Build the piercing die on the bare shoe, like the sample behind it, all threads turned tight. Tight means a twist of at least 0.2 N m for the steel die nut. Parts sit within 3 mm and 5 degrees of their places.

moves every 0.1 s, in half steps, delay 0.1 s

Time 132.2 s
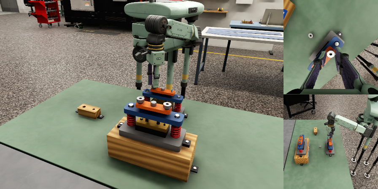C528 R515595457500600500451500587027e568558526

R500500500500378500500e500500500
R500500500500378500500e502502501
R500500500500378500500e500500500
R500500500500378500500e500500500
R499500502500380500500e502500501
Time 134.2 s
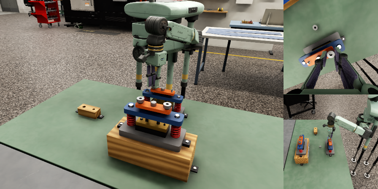C528 R515596458500600500444500583022e569564523

R498500499500622500500e498492503
R497500501500620500500
R497500501500622500500e500498500
R497500501500624500500e500498500
R497500501500620500500e500492504
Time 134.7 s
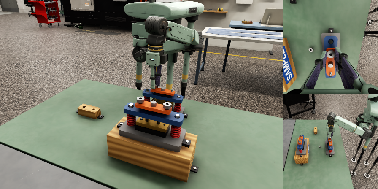C528 R515596457500600500550500587022e569563524

R497500501500622500500e498500499
R499500502500622500500e499502497
R499500502501620498500e500500500
R499500502500614500500
R499500502500596500500
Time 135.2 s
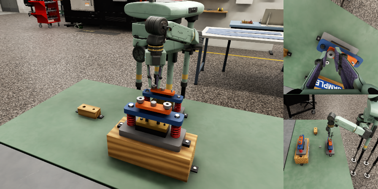C528 R514596457500600500600500494022e569563524

R499500502501560498500
R499500502501524498500
hold
hold
R499500502500498500510
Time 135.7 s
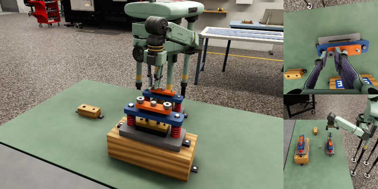C528 R514596457500600500587500450022e569566522

R499500502500498500506
hold
hold
hold
hold
hold
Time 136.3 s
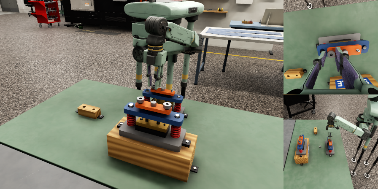C528 R514596458500600500587500451028e569566522

R500486500
R501472498500498500509
R500460493500490500500
R497462485500476500500
R496478472500456500500e476470490
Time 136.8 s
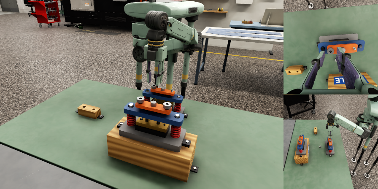C528 R514590457500600500589500455037e568564522

R495496458500438500500
R493506448500424500500
R493512445500416500500
R492526449498422499500
R492544454498430499500
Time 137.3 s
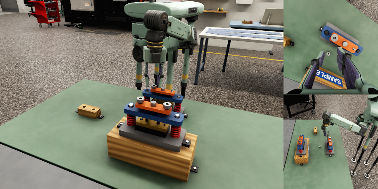C528 R513590444500600501598500517037e560558517

R492570454498430499500
R495588453500430500500
R495590458500438500500
R497578466497448501500
R497560477497464501500
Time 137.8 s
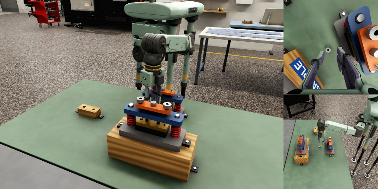C528 R511609433500600501571499570037e555564510

R499544490498480499500
R498526496
R500514500
hold
hold
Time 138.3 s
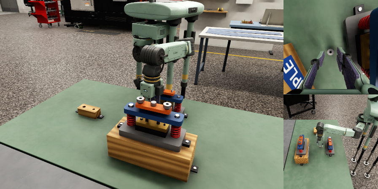C528 R511618431501600500561500579037e555568508

hold
R500512500
R500526500
R500530500
R500520500
R501510498
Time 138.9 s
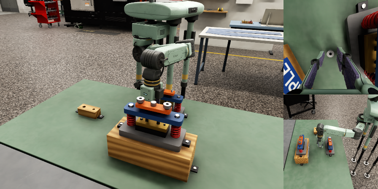C528 R511622431500600500562500579037e556570508

hold
hold
R500500500500500500477
hold
hold
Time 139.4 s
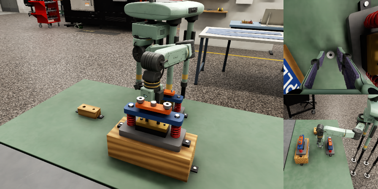C528 R511623430500600500562500579035e556571508

hold
hold
hold
hold
hold
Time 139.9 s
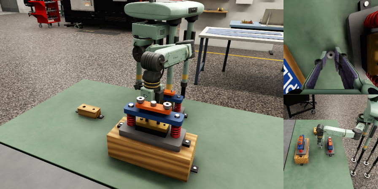C528 R511624430500600500562500579022e556571508

hold
hold
R500488500
R500474500500498500500
R501458503500488500500
R504452505500476500500
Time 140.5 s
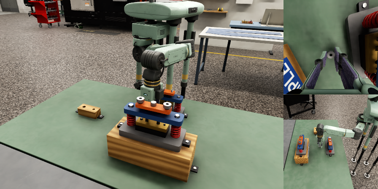C528 R511621430500600500561500579022e556570508

R509454508500454500500
R513462510500434500500e501466514
R515462514502416501500e502462520
R517456515500404500500e502466520
R517454515500400500500e507484516
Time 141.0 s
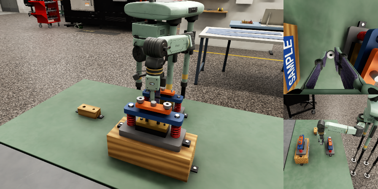C528 R513610433500600500517500599022e556561511

R519452516500396500500e510496511
R520454514500396500500e508496509
R518454513500398500500e506498506
R517454515502398501500e506500506
R519458516502396501500e506498506
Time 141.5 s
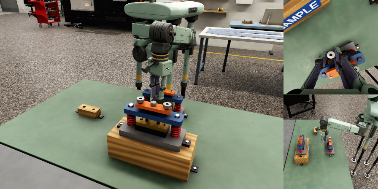C528 R518597436500600500430500572022e558559515

R519466516501398498500e507498508
R517472515501398498500e508500507
R517484515500396500500e512498512
R519494516500398500500e515500514
R519498516500396500500e515502514
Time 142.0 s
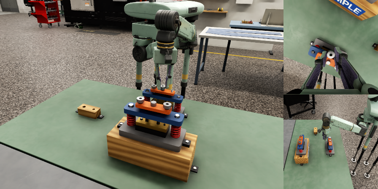C528 R523588441500600500403500476022e561558518

R517500515500396500500e514500515
R517500515502396501500e514500515
R519500516502396501500e514498515
R520500514500396500500e516502516
R519500516501396498500e514502515
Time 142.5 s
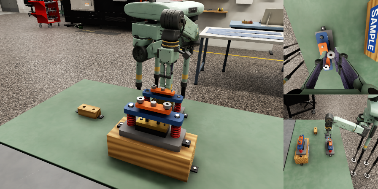C528 R528588445500600500464500407022e565558522

R517500515500398500500e514500515
R517500515500402500500e514502515
R516500512500414500500e511500513
R513502510502430501500
R508508507502450501500
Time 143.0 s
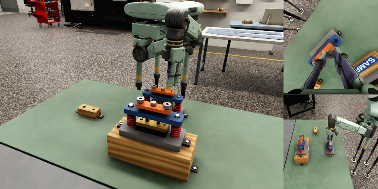C528 R533588449500600500547500412022e568558526

R504514505500468500500
R503516502500484500500
R502514501
R500508500
hold
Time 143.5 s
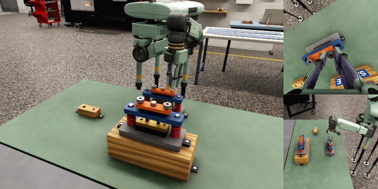C528 R534592450499600500565501424022e570559527

hold
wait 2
R500504500
R501508498
R501510498
R500510500
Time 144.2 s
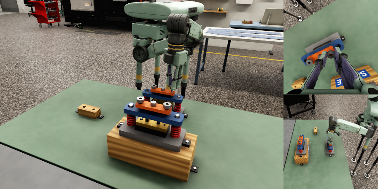C528 R534593449499600500564501424022e570559527

R500510500
R500508500
hold
hold
R500502500500528500490
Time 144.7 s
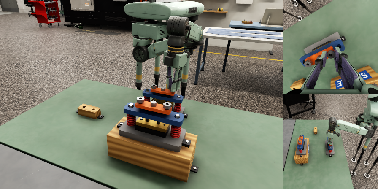C528 R534595449499600500564501424022e571560527

R499502502498558499500
R500502500500588500500
R500502500500606500500
R500502500500612500500e500500500
R500502500500616500500
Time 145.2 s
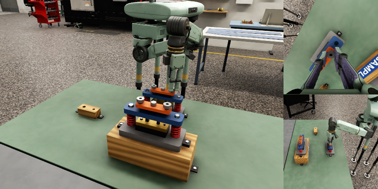C528 R534595449500600500512500401022e571563526

R500502500500616500500e500502500
R500502500500616500500e500498500
R500502500500616500500
R498502499500614500500e500500500
R498502499500616500500e499496502
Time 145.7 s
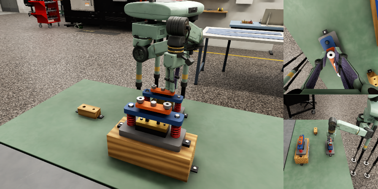C528 R534595449500600500419500441022e571563526

R498502499500616500500
R498502499500616500500e500500500
R498502499500616500500e501498503
R497502501500616500500
R497502501500614500500e500500500
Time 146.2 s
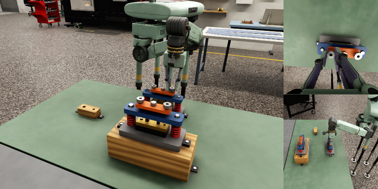C528 R534595449500600500409500542022e571563526

R497502501500616500500e499494502
R497502501500618500500
R497502501500616500500e500500500
R497502501500614500500e501496503
R499502502500618500500
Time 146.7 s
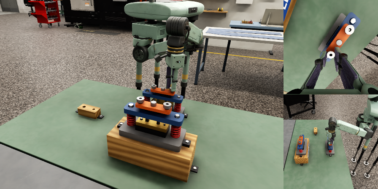C528 R534595449500600500491500600022e571563526

R499502502500616500500e500498500
R499502502500616500500
R499502502500616500500e501506498
R499502502500616500500e499494502
R499502502500616500500
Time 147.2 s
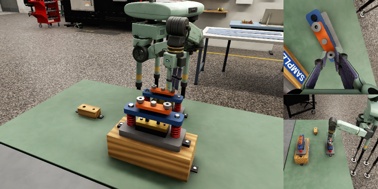C528 R534595449500600500582500557022e571564526

R499502502500610500500e502508497
R499502502500598500500
R499502502500560500500
R499502502500522500500
hold
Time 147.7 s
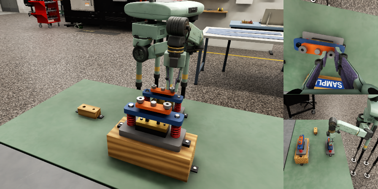C528 R534595449500600500596500474022e572565526

hold
R498502499500460500510
R498500499500418500505
R498498499500392500500
R500496500500380500500
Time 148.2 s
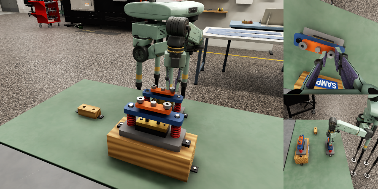C528 R534595449500600500600500499026e571564526

R501496498500378500500
R502500501500378500500
R500500500500378500500e498492503
R502500501500378500500e501504498
R501500498500380500500e500502500
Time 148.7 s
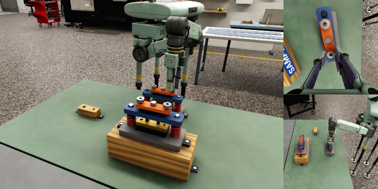C528 R534595449500600500545500589027e570558528

R500500500500378500500e499498502
R500500500500378500500e500500500
R500500500500378500500e502502501
R500500500500378500500e501504498
R500500500500378500500e500502500
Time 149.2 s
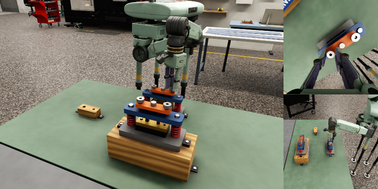C528 R534595449500600500441500581027e570559528

R500500500500378500500e501500503
R502500501500380500500e501498503
R502500501500376500500e502500501
R500500500500376500500e502502501
R500500500500378500500e500500500
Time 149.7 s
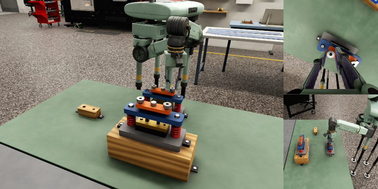C528 R534595449500600500402500482027e570559528

R500500500500380500500e500502500
R500500500500376500500e501498503
R500500500500378500500e500498500
R500500500501388498500e499502497
R499502502500412500486
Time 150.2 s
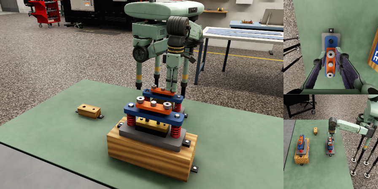C528 R534595449500600500473500404027e570559528

R500502500500480500500
R500500500500556500500
R500500500500602500500
R500500500500616500500
R500500500500620500500e501512494
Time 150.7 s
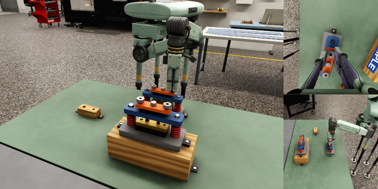C528 R534595449500600500470500405022e571561527

R500500500500620500500e499502497
R500500500500622500500
R498500499500624500500e500500500
R498500499500624500500
R500500500500620500500e500500500
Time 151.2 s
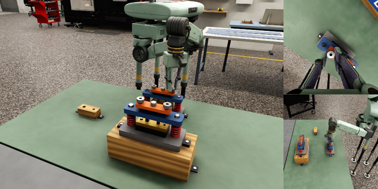C528 R534595449500600500400500495022e571563526

R498500499500622500500e498492503
R498500499500624500500
R498500499500620500500e499502497
R498500499500622500500e499496502
R497500501500622500500
